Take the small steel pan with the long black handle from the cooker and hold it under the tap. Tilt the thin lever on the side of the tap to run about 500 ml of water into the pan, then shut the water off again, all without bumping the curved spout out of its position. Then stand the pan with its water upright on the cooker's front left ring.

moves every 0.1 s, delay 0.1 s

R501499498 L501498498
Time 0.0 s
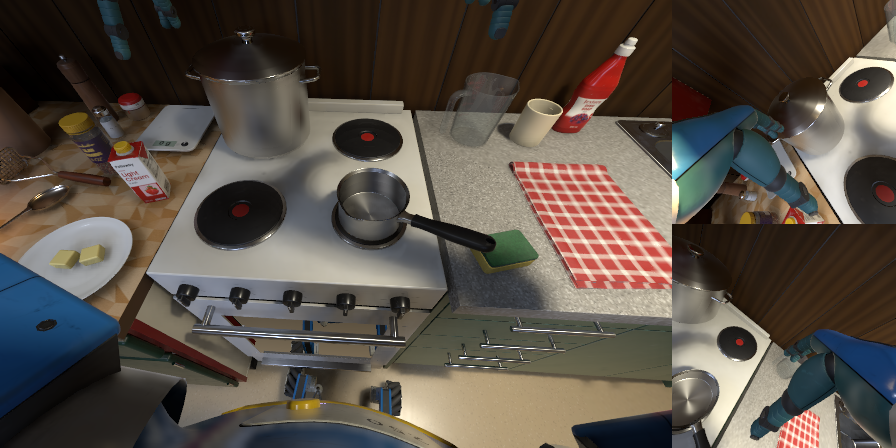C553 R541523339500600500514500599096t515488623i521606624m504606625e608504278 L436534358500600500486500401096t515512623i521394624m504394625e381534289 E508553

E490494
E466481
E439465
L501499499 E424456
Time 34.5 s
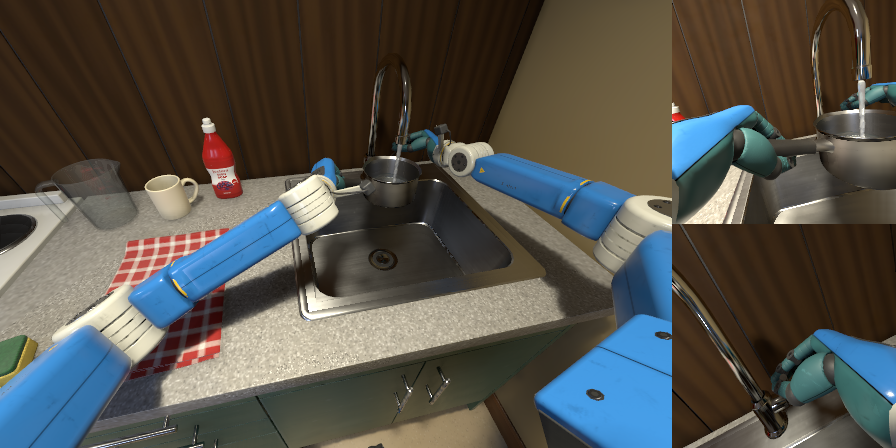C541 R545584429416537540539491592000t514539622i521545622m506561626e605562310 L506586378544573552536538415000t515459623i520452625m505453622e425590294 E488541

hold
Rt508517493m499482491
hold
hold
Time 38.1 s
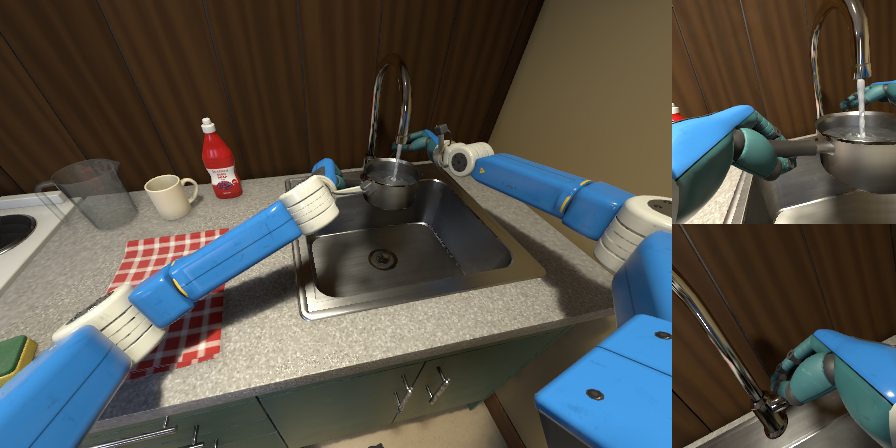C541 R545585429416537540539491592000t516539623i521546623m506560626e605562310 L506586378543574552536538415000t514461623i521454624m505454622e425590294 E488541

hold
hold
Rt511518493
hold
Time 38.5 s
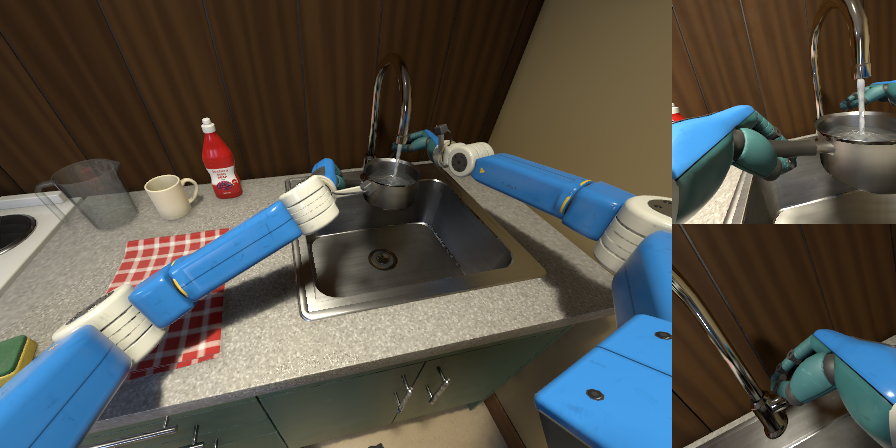C541 R545585429416537540539491592000t516539623i521546623m506560626e605562310 L506587378543574552536538415000t514461623i521454624m505454622e425590294 E488541

hold
hold
hold
hold
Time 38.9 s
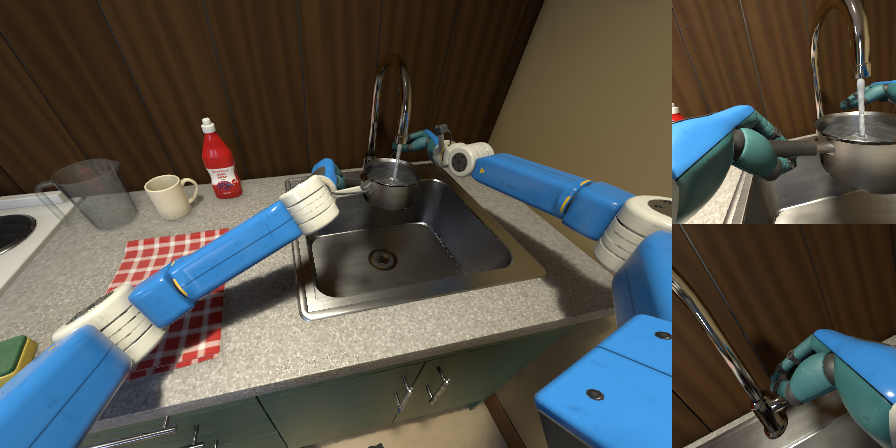C541 R545585429416537540539491592000t516538623i521546623m506560626e605562310 L506587378543574551536538415000t514461623i521454624m505454622e425590294 E488541

hold
hold
R502500497
R501498500497500499500
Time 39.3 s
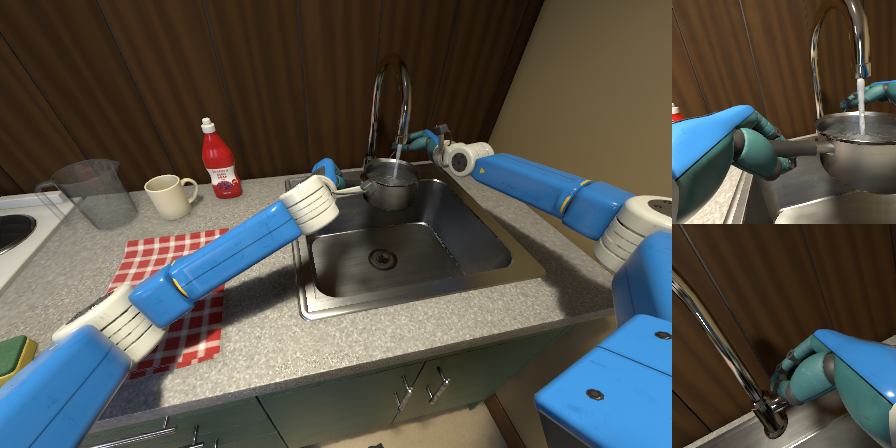C541 R545585429416537540539491592000t516538623i521546623m506560626e605562310 L506587378543574551536538415000t514461623i521454624m505454622e425590294 E488541

R500495505494500499500t511519492m499483491
R499491512492500499500
R497489519491501498500
R496489522490501498500m499486493
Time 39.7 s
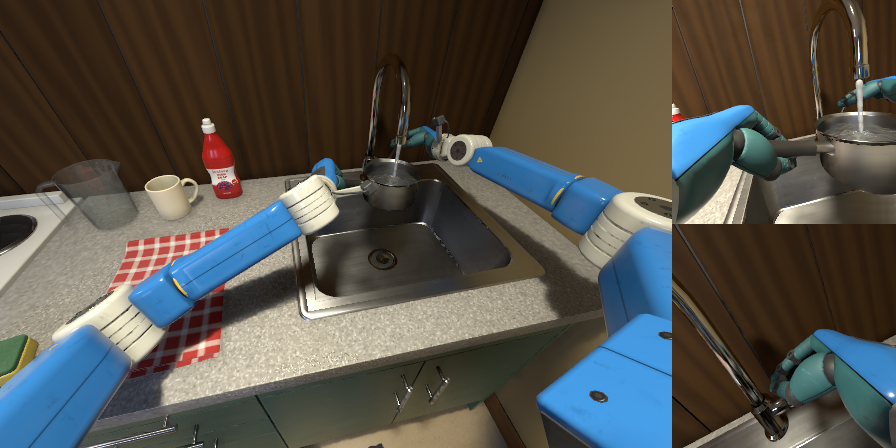C541 R544583433416540537539497592000t516537623i521546622m506557625e602562313 L506586378543574552536538415000t514461623i521454624m505454622e424590295 E488541

R497491523491500498500t510522491i498491496
R497494522491500498500
R498497517493500498500t509523490i499490495m500493496
R500498511495501499500t509524490i502489495m500495498
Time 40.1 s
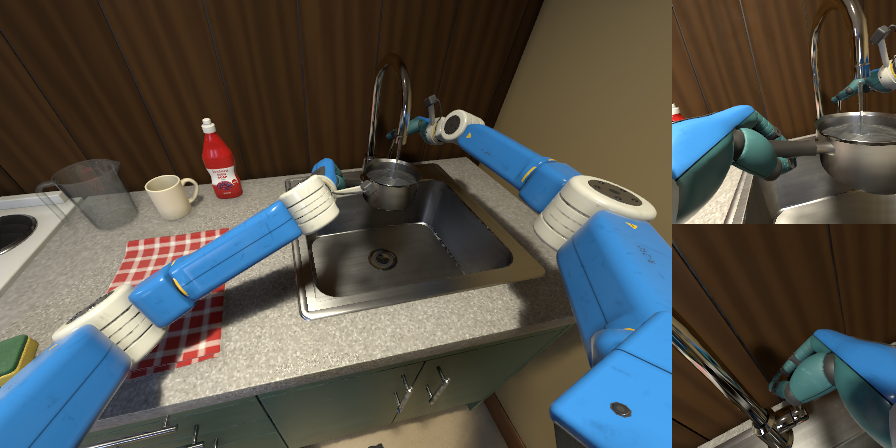C541 R542581442417547532539507592000t517537623i517547623m504550622e590561321 L506586378543574552536538415000t514461623i521454624m505454622e425590295 E488541

R501499506497501499500m500497499
hold
Rt508525489i502488494
Lt511478491
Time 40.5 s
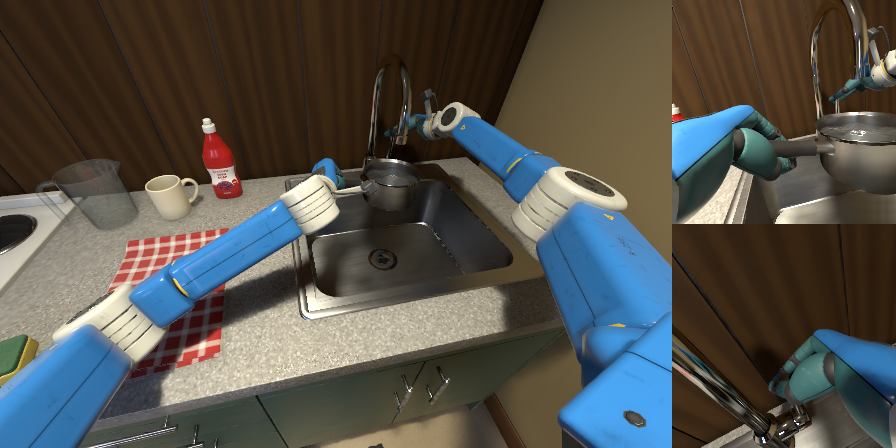C541 R541581444418549530539510591000t518538623i517547623m504549622e582560324 L506586378543574552536538415000t514461623i521454624m505454622e425590295 E488541

R503499499
R503499500
R503499502499500500500t507524489
R502499503m501498499
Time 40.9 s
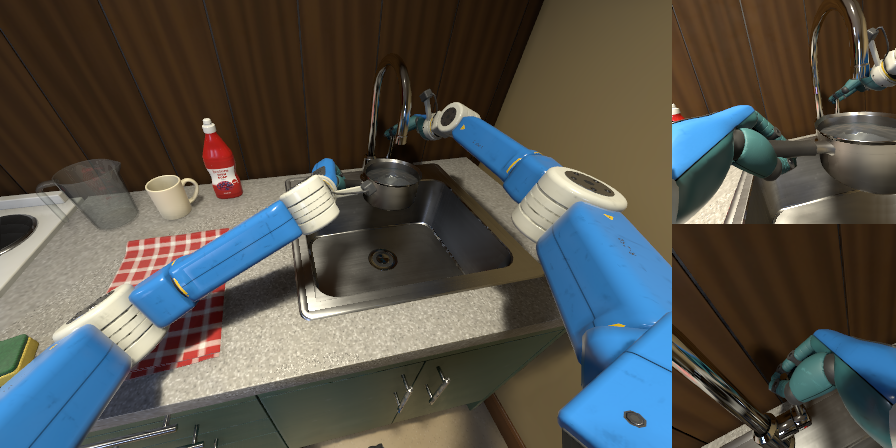C541 R541581444418549530539510591000t518538623i521547623m504549622e582560324 L506586378543574552536538415000t514461623i521454624m505454622e425590295 E488541

Rt507525489m501499500
hold
R503500502t501523490m500498499
Rm500498499
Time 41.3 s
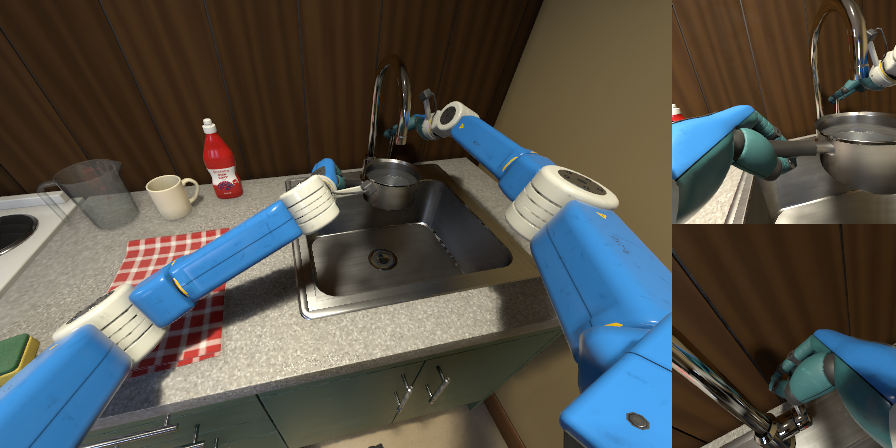C541 R541581445418549530539510591000t517538623i520547623m505548622e580560326 L506586379543574552536539415000t514461623i521454624m505454622e425590295 E488541

R500500500
Rm500499500
Rt503522491
hold
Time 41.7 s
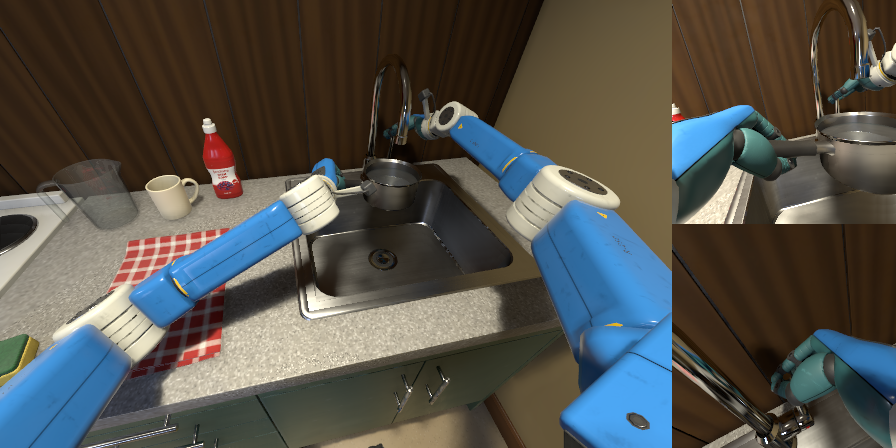C541 R540581445418549530539510591000t515539623i520546623m505547621e581559325 L506586378543574552536538415000t514461623i521454624m505454622e425590295 E488541

hold
hold
R500498498
Ri499489495 Lt510479491i498518489
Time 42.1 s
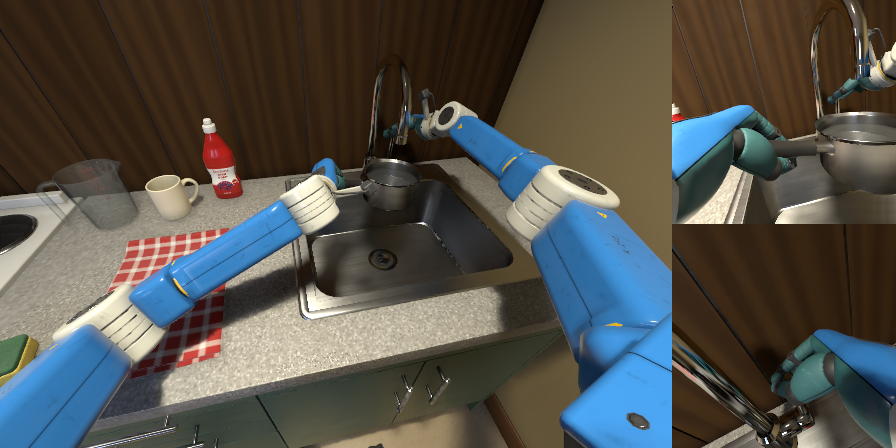C541 R540581445418549530539510591000t514539623i520546623m505547622e581559325 L506586378543574552536538415000t514461623i521454624m505454622e425590295 E488541

Lt511478490i498517490
Rt503520491 Lt510480490i499515491
R502498498i499489494 Lt511479490
R499498497t503519490
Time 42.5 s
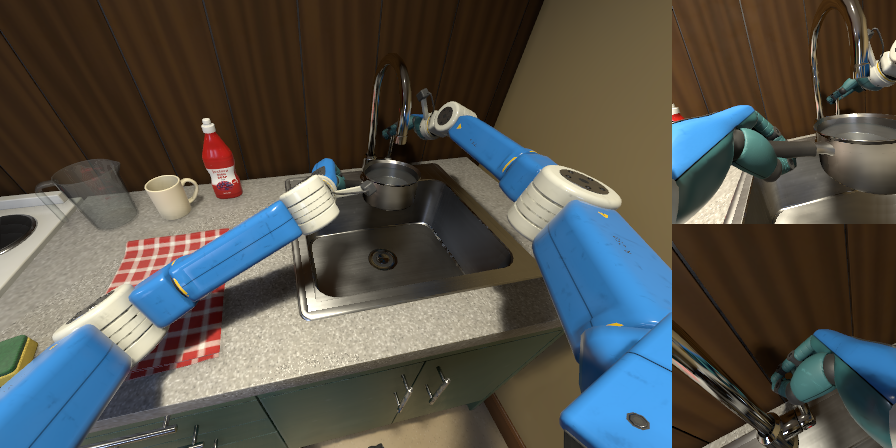C541 R539581445418549530539511591000t514540623i521547624m505547622e581559324 L506586378543574552536538415000t514461623i520454623m505454622e425590295 E488541

Ri500490494 Lt511479491i501513493
Rt503518490 Lt511479490i501512493m500501499
Lt511480491i502511494
R501496497t502515492i496495497 Lt511480490i503509495
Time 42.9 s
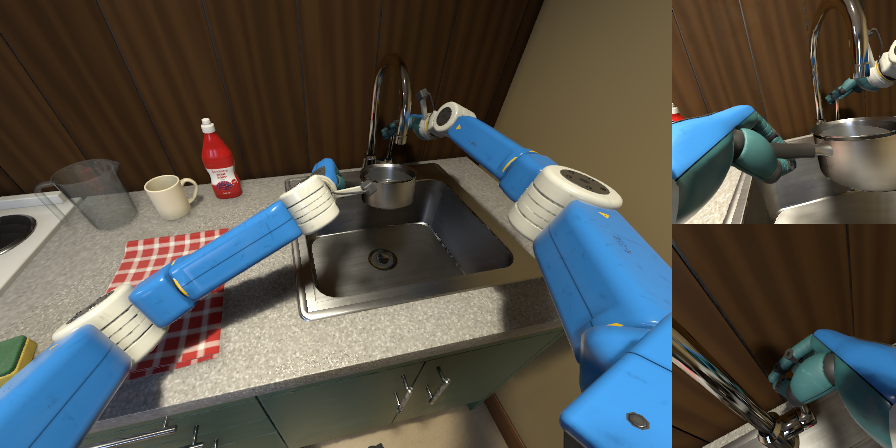C541 R538582444418549530539511591000t514542621i525545622m505548622e581559324 L506587378543574551536538415000t514462622i518453623m505455622e424590294 E488541

Rt502514493i497496498 Lt511481491
Rt501513493 Lt511479491i502511494
Rt501505497i499502500m499504501 Lt508481492i496518490
Rt499487502i500518504m499512502 Li494518489
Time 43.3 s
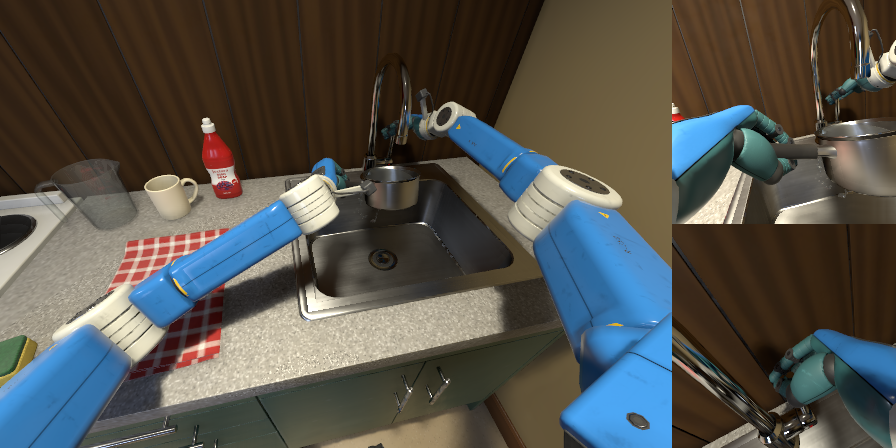C541 R539582444418549530539511591000t514543620i524546623m505548622e581559324 L506586378543574551536538415000t516461621i522453623m505455622e425590294 E488541

Rt499474503i501531505m499524504 Lt510479492i500515492
Rt499472503i501527503m500519502 Lt511477492i500513494m500501499
Rt500480502i500519500m500515501 Lt511476491i500514493
Rt500492501i498507499m500509500
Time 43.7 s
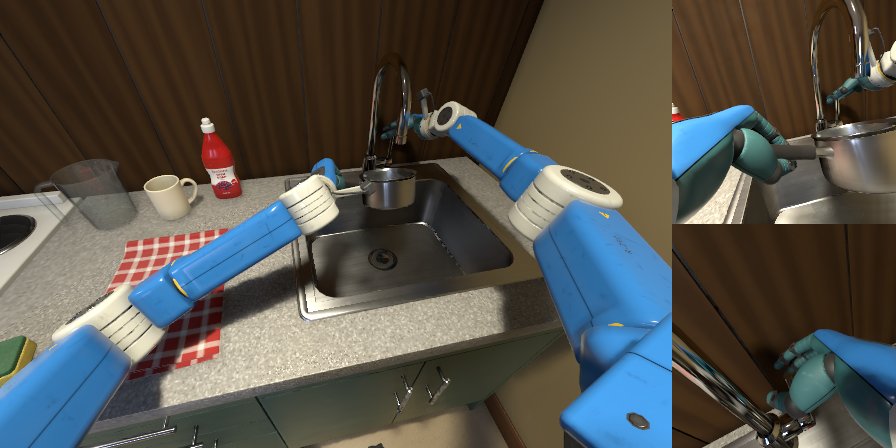C541 R539582444418549530539511591038t513519623i525575627m504570625e581559324 L506587378543574551536538415000t514462622i519453623m505455622e424590294 E488541

Rt501498501m500506500 Lt511477491
Rt501501500i498499499
Rt501502500
Ri499499499 Lt512476491i500516492m500502499
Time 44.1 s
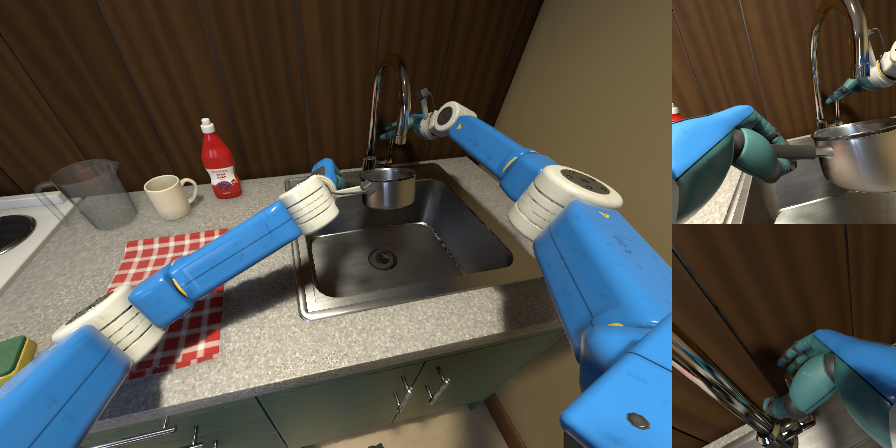C541 R539582444418549530539511591048t514515624i523578626m504577625e581559324 L506587378543574551536538415000t514462623i519453623m505455622e424590294 E488541

Rt501501501i499499500
Lt511476491
Li499518491
R500497497t500501500
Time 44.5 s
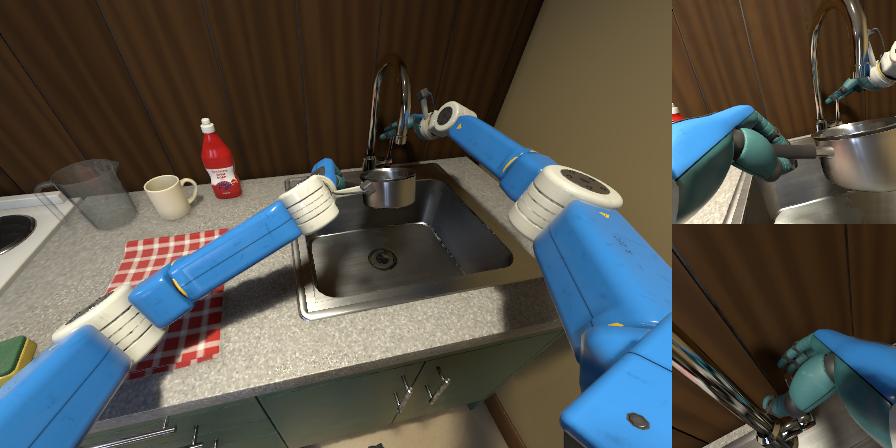C541 R539582444418549530539511591046t515516624i522577626m504577625e581559324 L506587378543574551536538415000t515462623i520452624m505455621e424590294 E488541

R508494496i500499500 L496495497
R518491495t500501500 L493495495
R528484490 L487494493
R534478485 L483493491
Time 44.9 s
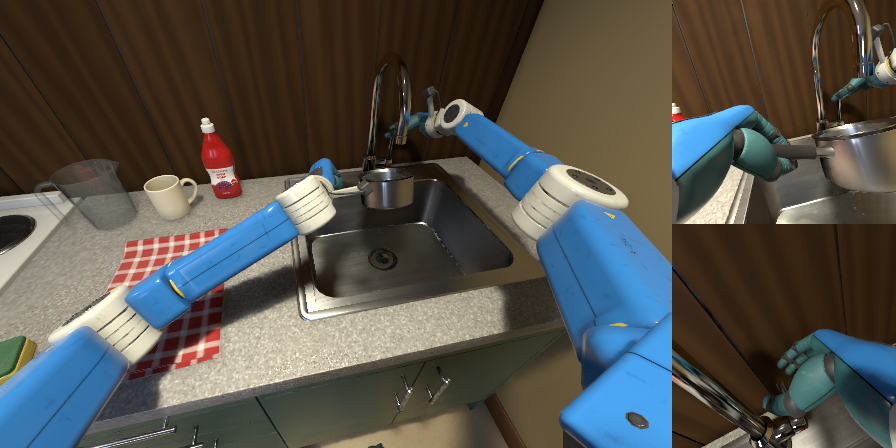C541 R544580444418549530540511591045t515517624i522576626m504577625e582559323 L504587377543574551536538415000t515462623i520452624m505455621e423590293 E488541

R537473477500500499500 L476492490
R535472469499500498500 L472492487502500497500
R526473458499499496500 L465491485e471502485
R515478448498499495500 L462490484
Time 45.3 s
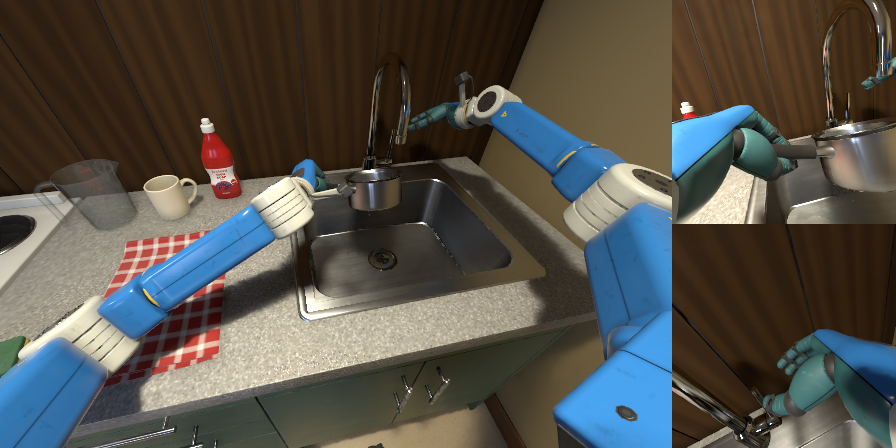C541 R558571435419551530540511591044t515517624i522576626m504577625e595555317 L495585374543574552536539415000t515462623i520452624m505455621e416591290 E488541

R506481441498499494500 L459490484502500497500
R502483438498499493500 L458491483
R501484437498498492500 L458490482502499497500e468499477
R501484437497498493500 L459489482502498497500
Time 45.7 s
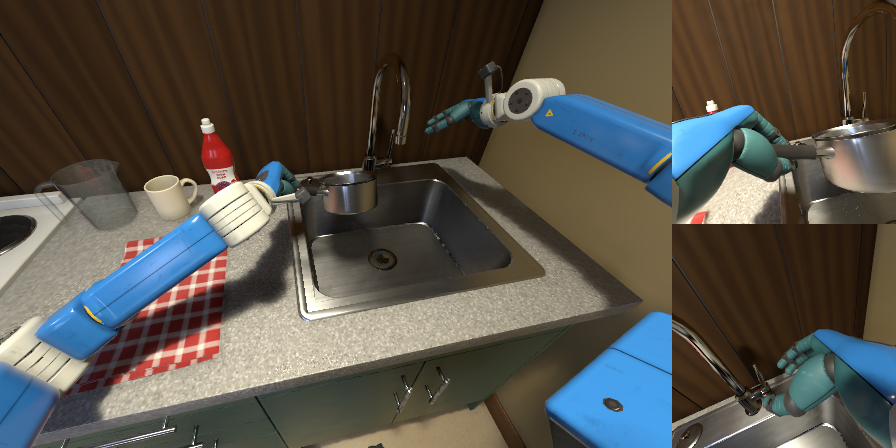C541 R562565413424558528540509591044t515517624i522576626m504577625e614546300 L479583369543574552536539415000t515462623i520453624m505455621e403592282 E488541

R502483437497498493500 L460488482501498497500
R503483438497499493500 L460488482501498497500
R503483438498498493500 L461487482501497497500
R502484439498498493500 L462488482501497497500e475492473
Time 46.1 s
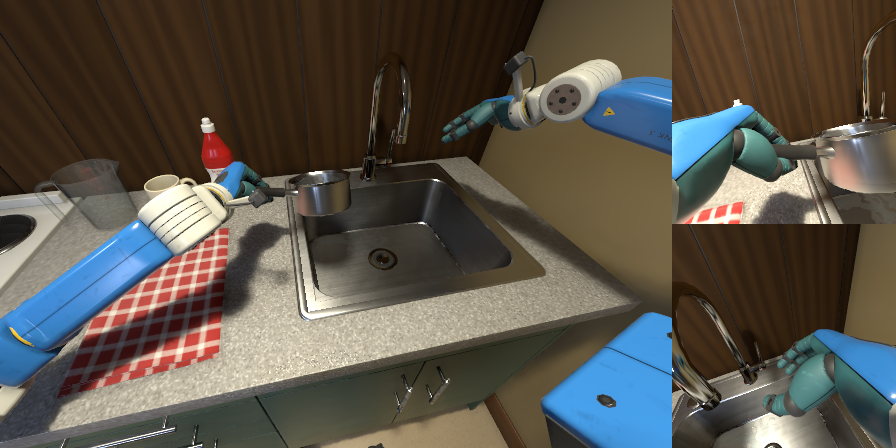C541 R564560389430566525540508591044t515517624i522576626m504577625e624534281 L463580363542573554538539417000t515463623i520453624m505455621e391590273 E488541

R502485443498498493500 L465488483501497497500
R501487450498499494500 L469489485
R501490463498499496500 L475490488502498497500
R501492475498499497500 L479492490
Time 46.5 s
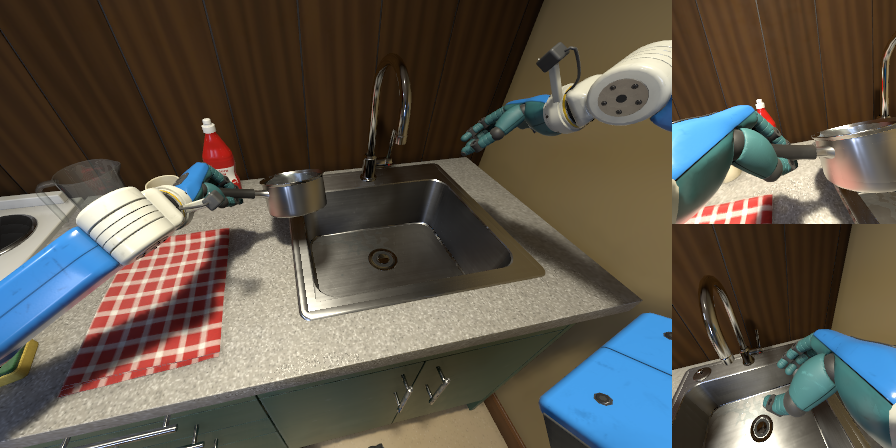C541 R565556369435573523540506591044t515517624i522576626m504577625e627524263 L450577357540573555541539418000t515463623i520453624m505455621e382586263 E488541

R501495487 L485493492
L490494495501499498500
R500498498 L495495496501499497500
L498496497
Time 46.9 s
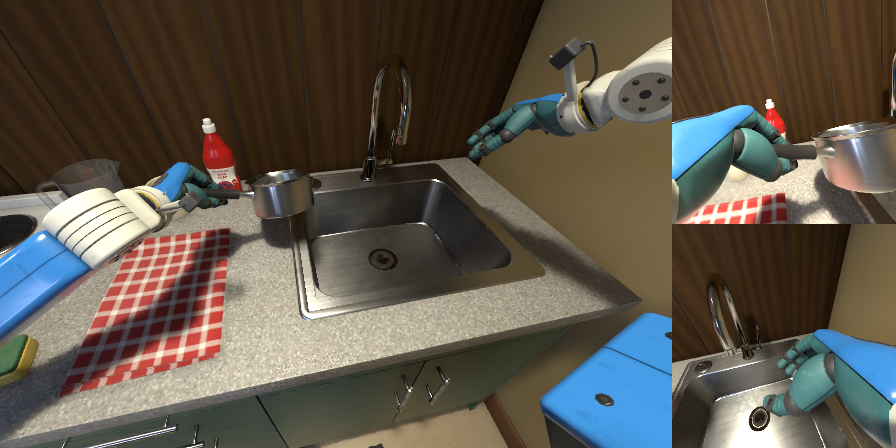C541 R565555364437574521539507592044t515517624i522576626m504577625e627521257 L445576355539573556543540419000t515463623i520453624m505455621e378585258 E488541

hold
L500496497502500497500
hold
hold
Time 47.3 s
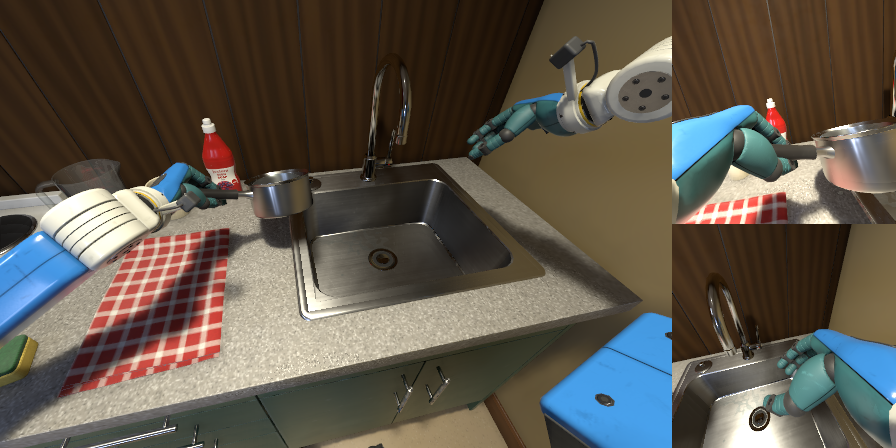C541 R565555364437574521539507592044t515517624i522576626m504577625e627521257 L445576355539573556543539419000t515463623i520453624m505455621e378585257 E488541

hold
hold
Lt509475490i499517491
hold
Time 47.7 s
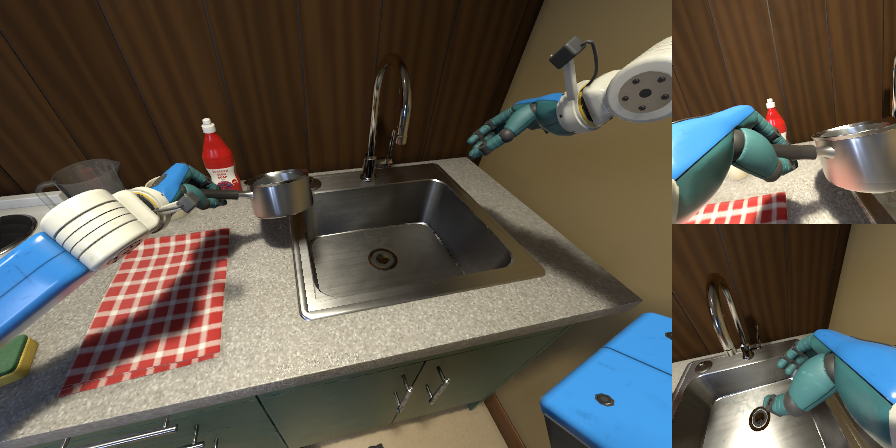C541 R565555364437574521539507592044t515517624i522576626m504577625e627522257 L445576355539573556543539419000t515463623i520453624m505455621e378585257 E488541

hold
hold
hold
hold
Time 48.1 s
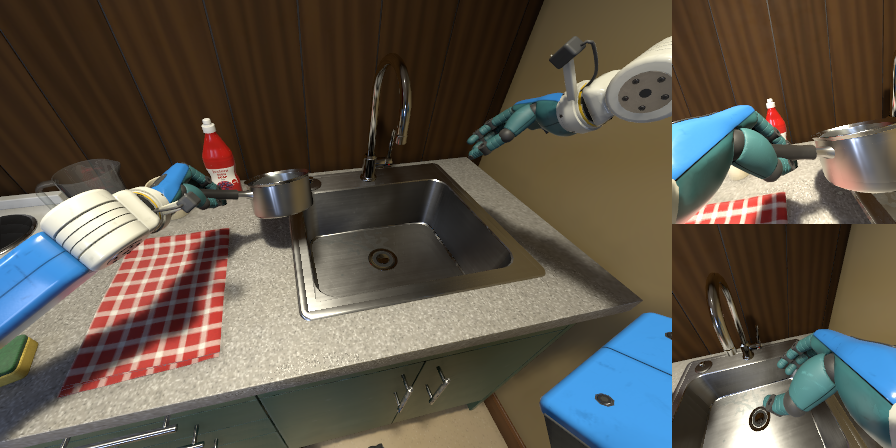C541 R565555364437574521539507592044t515517624i522576626m504577625e627522257 L445576355539573556543539419000t515463623i520453624m505455621e378585257 E488541

hold
hold
hold
hold
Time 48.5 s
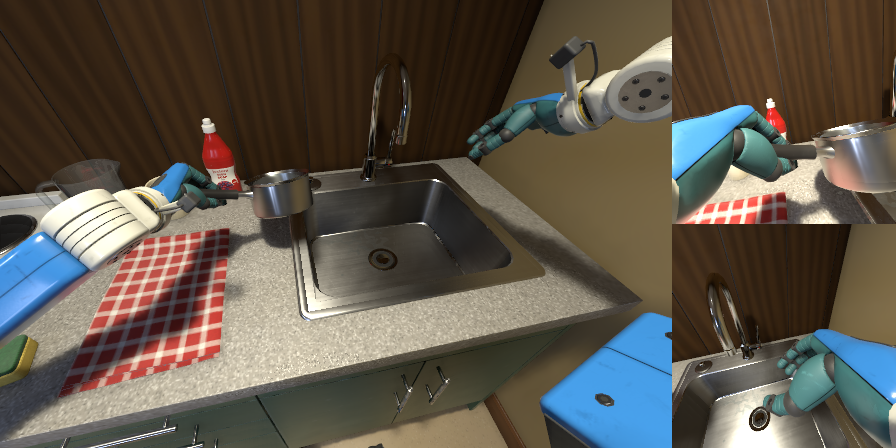C541 R565555364437574521539507592044t515517624i522576626m504577625e627522257 L445576355539573556543539419000t515463623i520453624m505455621e378585257 E488541

hold
hold
hold
hold
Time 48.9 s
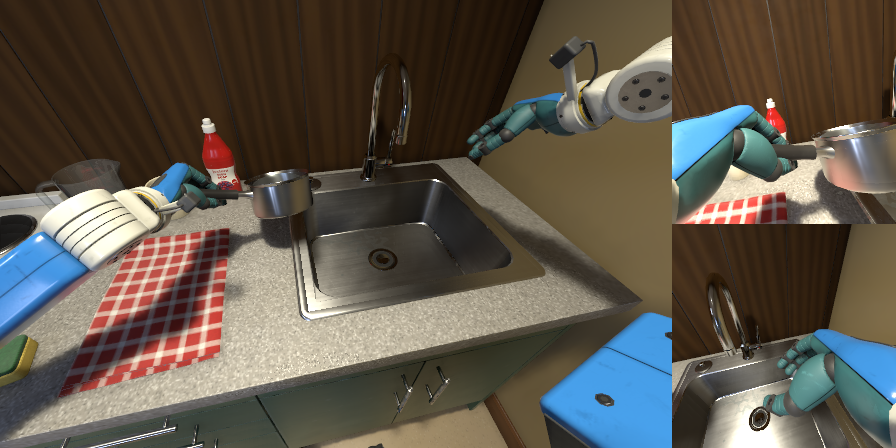C541 R565555364437574521539507592044t515517624i522576626m504577625e627522257 L445576355539573556543539419000t515463623i520453624m505455621e378585257 E488541

hold
hold
hold
hold
